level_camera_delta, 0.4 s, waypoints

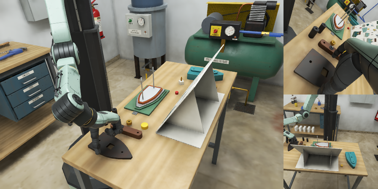R -168 570 585, 7 100 -6, 56 1 83, 72, tips 19 -6 149, 19 118 150, 8 52 89, -13 49 80. Base. Camera 1433, -4 54 84, 100 7 0

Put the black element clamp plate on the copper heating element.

R496526500500500500501t500500500m500500499r500500498 B500500500
